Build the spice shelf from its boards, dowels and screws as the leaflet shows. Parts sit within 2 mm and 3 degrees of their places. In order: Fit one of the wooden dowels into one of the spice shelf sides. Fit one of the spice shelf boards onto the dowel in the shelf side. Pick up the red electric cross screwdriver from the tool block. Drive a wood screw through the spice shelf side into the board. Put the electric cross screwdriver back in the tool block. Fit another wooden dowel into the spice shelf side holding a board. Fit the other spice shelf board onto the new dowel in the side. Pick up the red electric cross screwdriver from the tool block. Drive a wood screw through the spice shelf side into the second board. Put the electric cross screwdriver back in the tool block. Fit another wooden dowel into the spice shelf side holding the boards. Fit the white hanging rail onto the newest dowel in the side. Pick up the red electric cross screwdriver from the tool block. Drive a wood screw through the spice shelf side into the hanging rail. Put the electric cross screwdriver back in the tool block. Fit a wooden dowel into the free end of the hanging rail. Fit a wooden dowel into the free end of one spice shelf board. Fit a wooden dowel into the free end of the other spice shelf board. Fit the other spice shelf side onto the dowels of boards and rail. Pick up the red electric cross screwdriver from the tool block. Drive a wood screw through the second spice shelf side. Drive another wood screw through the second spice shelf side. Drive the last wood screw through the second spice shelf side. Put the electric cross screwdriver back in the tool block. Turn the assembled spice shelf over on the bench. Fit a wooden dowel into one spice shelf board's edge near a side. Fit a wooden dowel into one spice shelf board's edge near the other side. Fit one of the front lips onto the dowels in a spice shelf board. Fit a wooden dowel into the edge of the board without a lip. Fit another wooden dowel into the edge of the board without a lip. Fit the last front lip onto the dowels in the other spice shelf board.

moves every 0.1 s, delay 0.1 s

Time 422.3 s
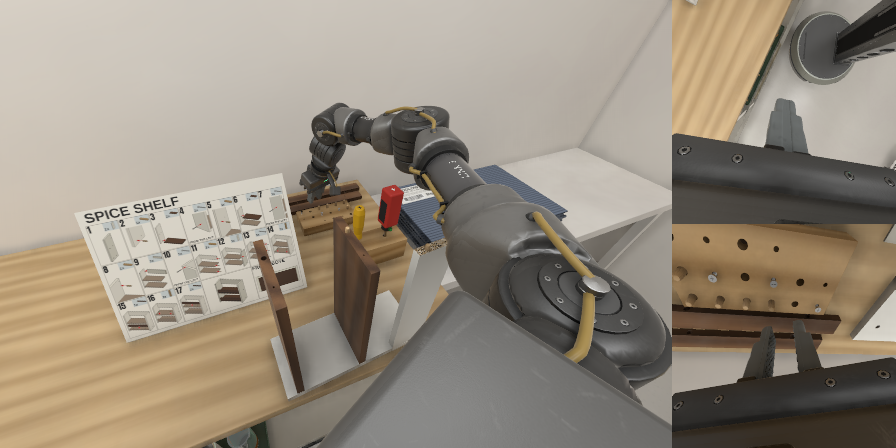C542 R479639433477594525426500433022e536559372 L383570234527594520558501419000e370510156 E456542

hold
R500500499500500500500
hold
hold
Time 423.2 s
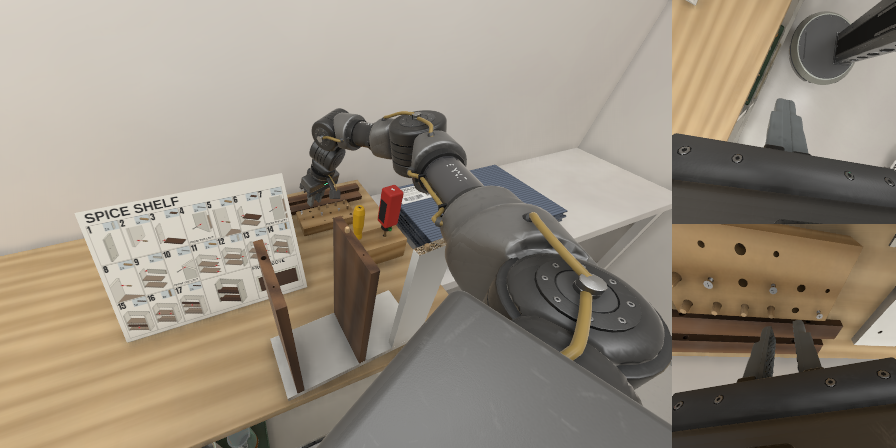C542 R480641433477594525426500433022e536560372 L383570234527594520558501419000e370510156 E456542

R507500501
hold
hold
hold
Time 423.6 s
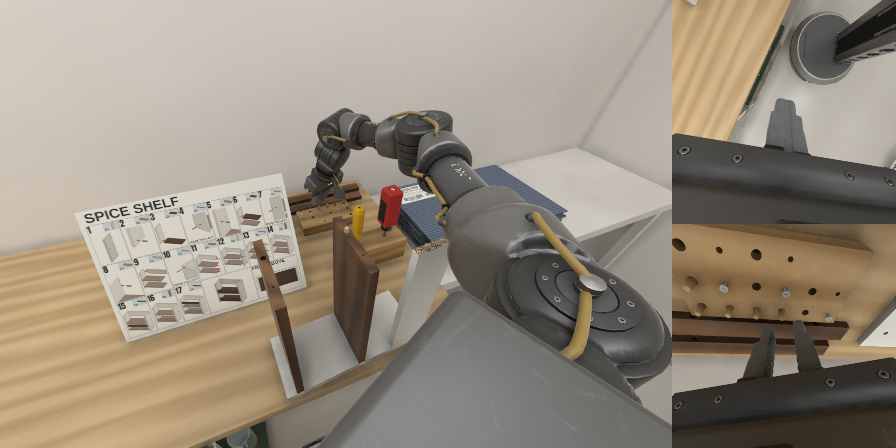C542 R482641434477594525426500433022e538560372 L383569234527594520558501419000e370510156 E456542

R500503500
R501506500
R501510500
R500512500
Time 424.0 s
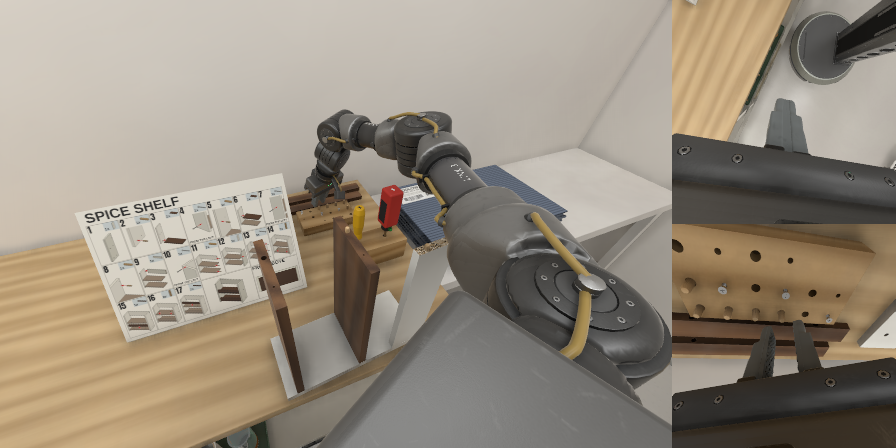C542 R482643434477594525426500433022e538561372 L383570234527594520558501419000e370510156 E456542

R499511500
R499508500
R500504500e499500500
Re500498500
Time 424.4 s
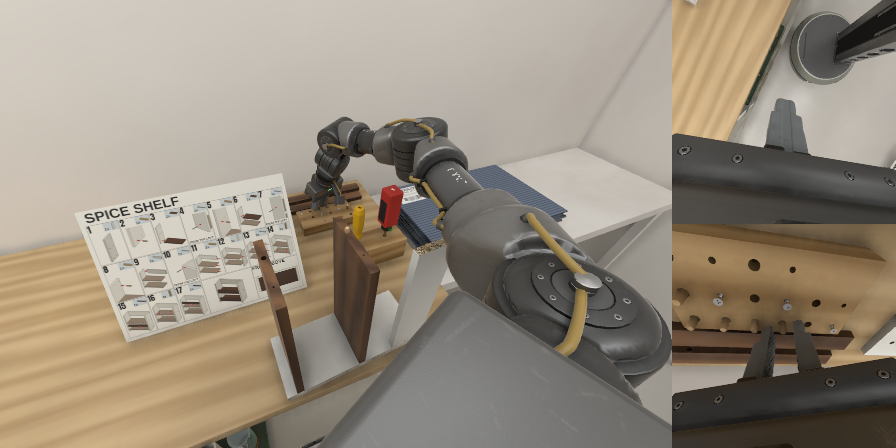C542 R482647434477594525426500433022e537564372 L383570234527594520558501419000e370510156 E456542

hold
R501500499500500500478
hold
R500500500
